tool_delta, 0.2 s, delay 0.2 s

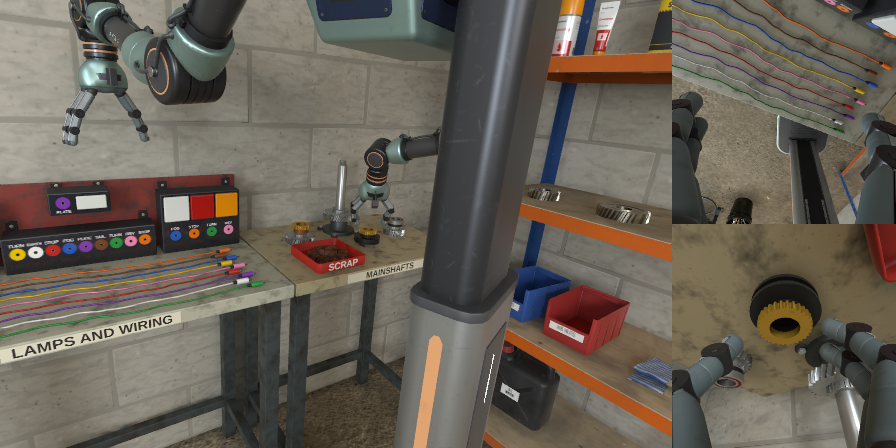R 128 359 1213, 0 92 40, -100 0 -2, 65, tips 0 -44 146, 12 39 147, -12 39 147. L -464 110 865, 0 100 0, 60 0 80, 126, tips 0 75 145, 12 -74 147, -12 -74 147. Base. Camera 449, 2 30 95, 100 -6 0

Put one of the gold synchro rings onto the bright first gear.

R500500518500500500504t500500499i500504500m500504500 L500500500500500500500 B500500500
